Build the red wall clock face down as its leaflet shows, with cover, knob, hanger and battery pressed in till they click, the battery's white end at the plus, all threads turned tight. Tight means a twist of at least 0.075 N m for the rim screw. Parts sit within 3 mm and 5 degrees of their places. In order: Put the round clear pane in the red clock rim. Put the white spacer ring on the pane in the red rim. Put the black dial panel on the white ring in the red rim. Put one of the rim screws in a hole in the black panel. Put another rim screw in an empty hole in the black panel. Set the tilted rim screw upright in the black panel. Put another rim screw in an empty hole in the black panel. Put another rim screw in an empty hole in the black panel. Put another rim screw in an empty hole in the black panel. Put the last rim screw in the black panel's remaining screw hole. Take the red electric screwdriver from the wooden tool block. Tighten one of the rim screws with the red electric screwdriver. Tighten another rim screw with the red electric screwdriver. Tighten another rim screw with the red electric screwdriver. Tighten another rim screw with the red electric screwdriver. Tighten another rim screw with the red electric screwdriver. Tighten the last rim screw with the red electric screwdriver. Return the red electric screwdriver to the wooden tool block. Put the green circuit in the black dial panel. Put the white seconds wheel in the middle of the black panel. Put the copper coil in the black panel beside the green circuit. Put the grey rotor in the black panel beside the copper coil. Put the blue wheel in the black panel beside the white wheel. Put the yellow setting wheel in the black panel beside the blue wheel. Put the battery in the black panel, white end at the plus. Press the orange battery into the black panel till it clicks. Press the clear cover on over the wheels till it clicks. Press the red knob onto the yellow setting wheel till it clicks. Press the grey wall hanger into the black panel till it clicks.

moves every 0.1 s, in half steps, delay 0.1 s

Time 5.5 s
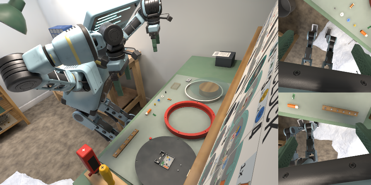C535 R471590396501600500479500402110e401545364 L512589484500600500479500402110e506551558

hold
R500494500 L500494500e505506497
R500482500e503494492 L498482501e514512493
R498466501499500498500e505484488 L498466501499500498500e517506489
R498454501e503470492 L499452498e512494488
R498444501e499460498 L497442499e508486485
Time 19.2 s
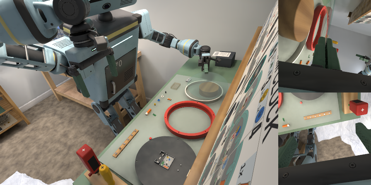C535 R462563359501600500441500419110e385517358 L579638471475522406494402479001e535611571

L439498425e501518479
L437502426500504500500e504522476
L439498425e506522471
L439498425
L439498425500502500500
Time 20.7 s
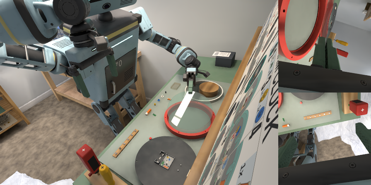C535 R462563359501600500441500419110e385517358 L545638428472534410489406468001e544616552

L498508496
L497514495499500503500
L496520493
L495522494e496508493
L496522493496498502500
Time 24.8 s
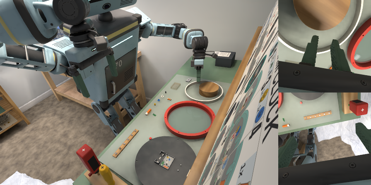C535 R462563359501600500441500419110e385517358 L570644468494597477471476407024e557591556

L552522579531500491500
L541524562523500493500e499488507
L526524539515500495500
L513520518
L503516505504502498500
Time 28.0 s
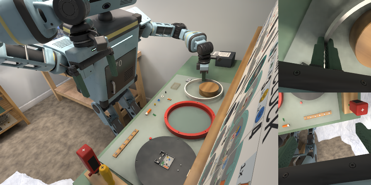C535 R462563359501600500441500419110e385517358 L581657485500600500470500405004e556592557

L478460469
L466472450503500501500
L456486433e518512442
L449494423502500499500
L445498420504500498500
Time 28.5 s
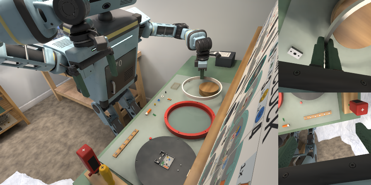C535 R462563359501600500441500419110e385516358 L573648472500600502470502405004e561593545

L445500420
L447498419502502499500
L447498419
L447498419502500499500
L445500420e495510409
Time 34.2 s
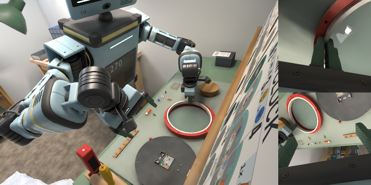C535 R489594346533588534430547446110e399575338 L546656431503600509470509405004e557604502

R532524511478482519500e564484495
R528520507477482518500e559478498
R526516503477484516500e553476499
R521510503478486515500e549478500
R518506500480486514500e546478502
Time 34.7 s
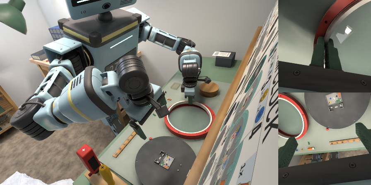C535 R497600348513597518434522428110e415570337 L546656431503600509470509405004e557604502

R515502499481488511500e538476504
R513502498483492511500e529480504
R510498497486494507500e526482503
R507498496487494506500e520486504
R505498497491496504500e515490504
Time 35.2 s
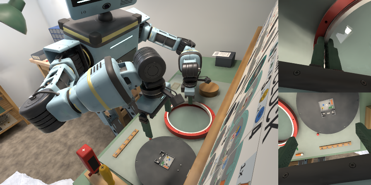C535 R501600347502600503440504420110e425565338 L546656431503600509470509405004e557604502

R504498498495498503500
hold
hold
hold
L500500500500500500510
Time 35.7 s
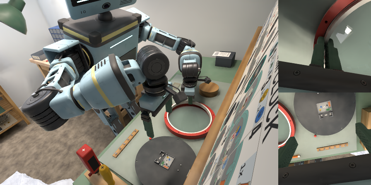C535 R502600347500600500441500419110e427564338 L546656431503600509470509405004e556604502

hold
hold
hold
R500506500500500500465 L500498500
R500520500 L500492500
R500542500 L500480500500502500500
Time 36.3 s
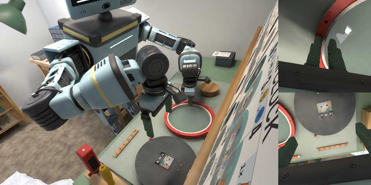C535 R502600347500600500441500419109e427564338 L546656431503600509470509405014e556604502

R498570501 L501464502500504500500
R498592501 L500452504497512499500
R498604501 L498448510494528496500
R498606501 L496446515489546492500e523468524
R498604501e496536502 L494450521487560491500e525466537
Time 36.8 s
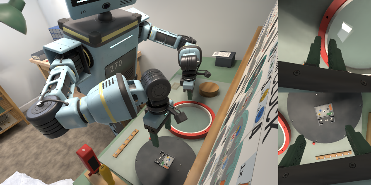C535 R502620347500600500441500419075e425572338 L546646432505600506460507409014e559600503

R498594501500500500500 L494456523485570492540
R500570500 L492456524483574493540
R501550502 L490458525482574495540
R501526502 L489458523481574498540
R500512500 L488458521480574501540
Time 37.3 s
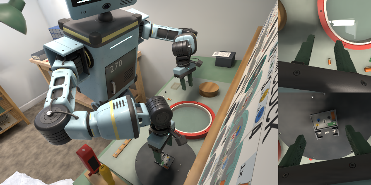C535 R502642347500600500441500419075e425581339 L544633438510598485413501450046e564592517

L486458522482572504540
L486462522487564504535
L490472516488546503500e501482539
L494484510492528502500
L498492505496514502500
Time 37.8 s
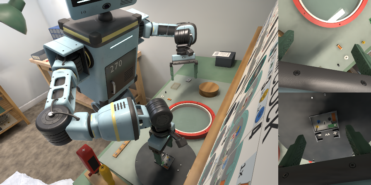C535 R502644347500600500441500419075e425581339 L541623443492595468401495510109e565587534

hold
hold
R500506500
R497514499
R497526499
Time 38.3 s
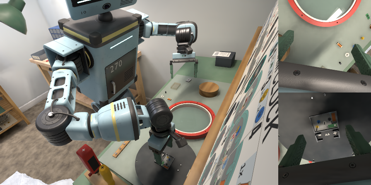C535 R502644347500600500441500419075e425581339 L541622444490594468401495514109e565586534

R499532498500502500500
R500534500
R500532500
R497524499
R497516499
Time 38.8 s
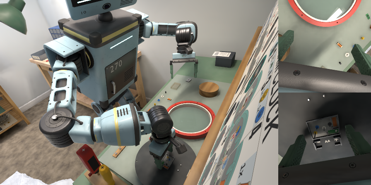C535 R501652347500600500440500420075e426585340 L541622444491594468401495514109e565586534

R500508500
hold
hold
R500500500500500500460
R500500500500500500460
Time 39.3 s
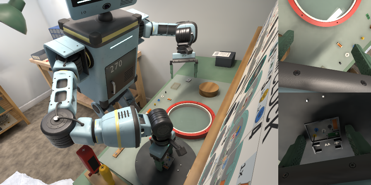C535 R501654347500600500440500420075e426586340 L541622444491594468401495514109e565586534

R500500500500500500460
R500500500500500500460
R500500500500500500490
R500500500500500500490
R500500500500500500490
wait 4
R500496500
R500492500
R501484502
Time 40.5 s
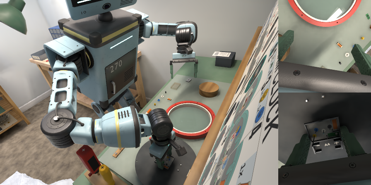C535 R501654347500600500440500420057e426586340 L541622444491594468401495514109e565586534

R504480505
R512476516
R519476531
R532478547
R541484562
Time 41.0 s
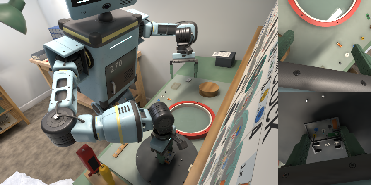C535 R503649350500600500440500420057e428584340 L541622444491594468401495514109e565586534

R550492576
R555498585500498500500
R559500589
R559500589
R559500589
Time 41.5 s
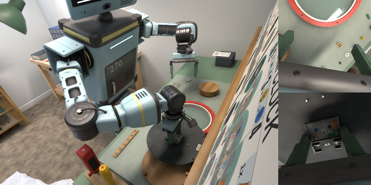C535 R517647371500600500441500419057e444586346 L541622444491594468401495514109e565586534

R559500589
R558500587
R555502585499498498500
R547504573
R537506558
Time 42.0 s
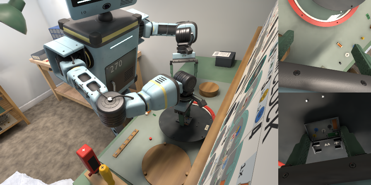C535 R532648395499600500441500419057e464589359 L541622444491594468401495514109e565586534

R526508540
R517510525
R508508512
R503506505
hold
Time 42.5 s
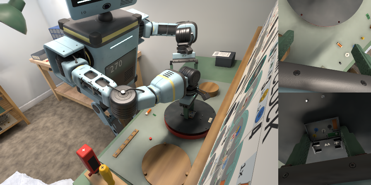C535 R539650405500600500441500419057e472590368 L541622444491594468401495514109e565586534

hold
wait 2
R499500498
R499500498500502500500
R499502498
R499502498
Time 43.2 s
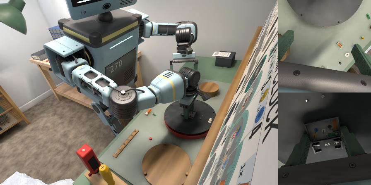C535 R539651405500600500441500419057e472590368 L541622444491594468401495514109e565586534

R499504498501502502500
R499506498
R500506500
R500506500
hold
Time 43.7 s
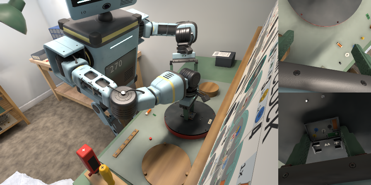C535 R539652404500600500440500420057e471591368 L541622444491594468401495514109e565586534

hold
R500502500
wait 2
R500502500503500501500
R500502500504500503500
R500504500
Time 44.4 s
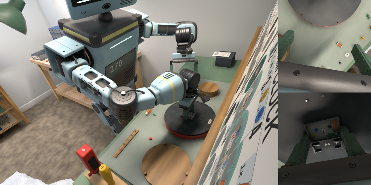C535 R539653405500600501440500420057e471591368 L541622444491594468401495514109e565586534

R500502500501500502500
R500502500
hold
hold
R500502500502500499513
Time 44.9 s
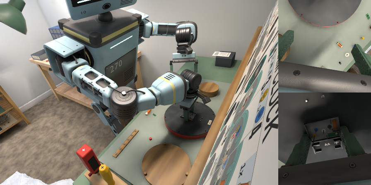C535 R539653405498600502440500420057e472592368 L541622444491594468401495514109e565586534

hold
hold
hold
R500498500
R500492500
R496480500500498500500
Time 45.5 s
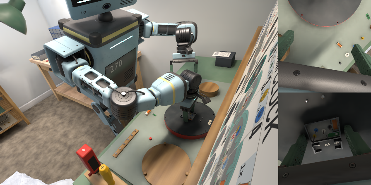C535 R539653405498600502440501420070e471592368 L541622444491594468401495514109e565586534

R488470499500496500500
R471466496500492500500
R448470494500484500500
R427480491500476500500
R407490488500472500500
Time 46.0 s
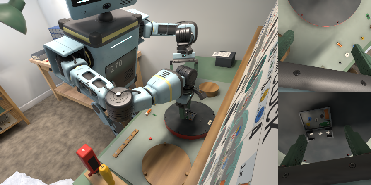C535 R532646404498600502446501416070e467589362 L541622444490594468401495514109e565586534

R397496486500468500460
R394500487501466502460
R395502489501466502460
R395502487500468500473
R395502487500468500500
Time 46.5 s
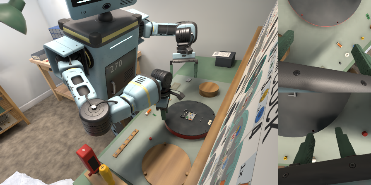C535 R506645400499600501473501404032e449588349 L541622444490594468401495514109e565586534

R395502487501466502500
R399510489501466502500
R405522488500468500500
R420532490500472500500
R439538494500478500500
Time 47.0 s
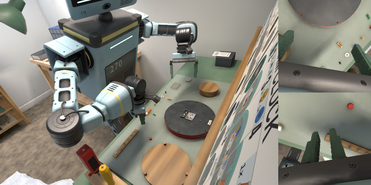C535 R479647397500600500503500400019e426587341 L541622444490594468401495514109e565586534

R461534497500486500500
R481524498
R495514498500498500500
hold
hold
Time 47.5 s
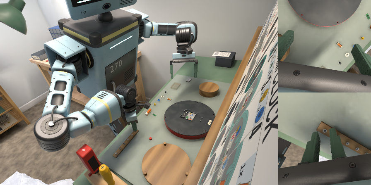C535 R469655395500600500514500401019e417589340 L541622444491594468401495514109e565586534

hold
R503504501
R503510501e507498501
R503518501
R503520501
R501520502
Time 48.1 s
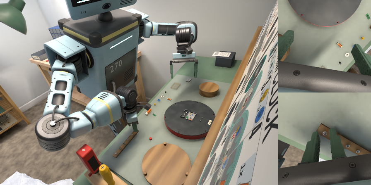C535 R470657395500600500514500401019e418589340 L541622444491594468401495514109e565586534

R500514500
R500508500
hold
hold
R500500500500500500496
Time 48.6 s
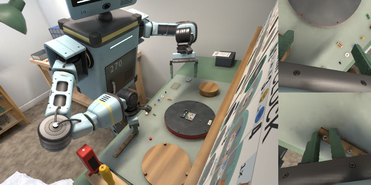C535 R470660395500600500514500401019e418591341 L541622444491594468401495514109e565586534

hold
R500500500500500500496
hold
R500500500500500500497
hold
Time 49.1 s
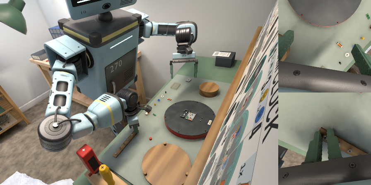C535 R470660395500600500514500401011e418591341 L541622444491594468401495514109e565586534

R500500500500500500497
hold
hold
hold
R500494500
R500486500
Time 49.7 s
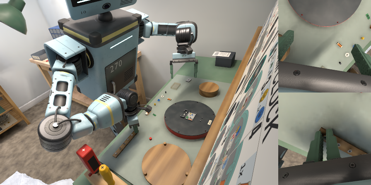C535 R470660395500600500514500401008e418591341 L541622444491594468401495514109e565586534

R504472498
R510458497
R525446492
R546442489
R566452481
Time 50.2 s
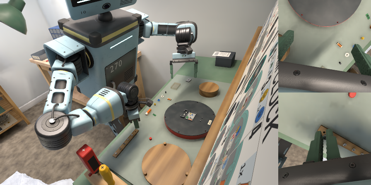C535 R474650394500600500514500401008e420587340 L541622444491594468401495514109e565586534

R582466476
R591480473
R598492472
R600500473
R600504473
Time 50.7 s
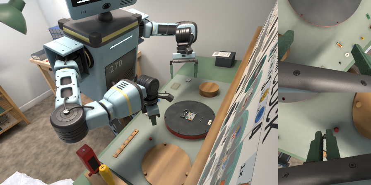C535 R497643388499600501514501401007e434583342 L541622444491594468401495514109e565586534

R598510472
R590518474
R572526478497500499500
R550528484
R527524491
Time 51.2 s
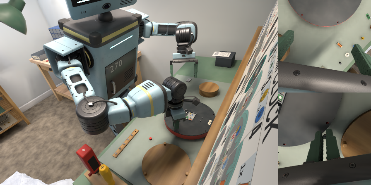C535 R520647382499600500514501401007e450584349 L541622444491594468401495514109e565586534

R510516497
R502508499
hold
hold
R501504497
R500506496
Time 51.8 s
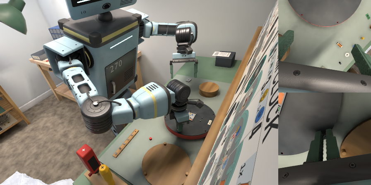C535 R523650381500600500514500401007e453586350 L541622444491594468401495514109e565586534

R501508497
R500508500
R500508500
R500508500
hold
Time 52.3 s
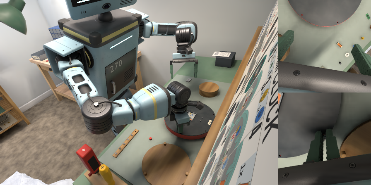C535 R523652381499600500514500401008e453587351 L541622444491594468401495514109e565586534

hold
R500500500
R500496500
R498492501
R497486499
R497486499
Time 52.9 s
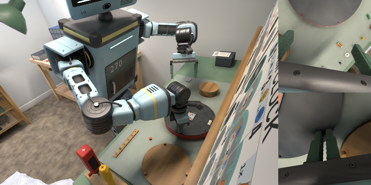C535 R522651381500600500514500401007e452586350 L541622444490594468401495514109e565586534

R496490500
hold
R499496498
hold
hold
R500494500496500497500
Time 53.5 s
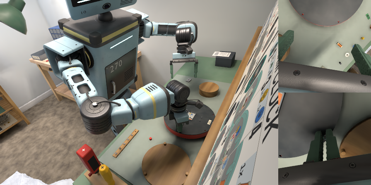C535 R522650381500600500514500401007e452586350 L541622444491594468401495514109e565586534

R502492499491500495500e504486498
R500498500
R500508500
R500512500
R500508500
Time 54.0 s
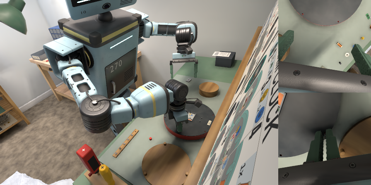C535 R522650381502600496514496401007e452584350 L541622444490594468401495514109e565586534

R500504500
R500502500
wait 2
R500498500
R500494500
R498490501
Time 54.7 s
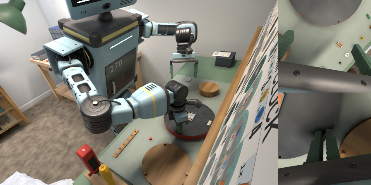C535 R522651381502600496514496401007e452585350 L541622444491594468401495514109e565586534

R497488499
R497488499
R498492501
hold
hold
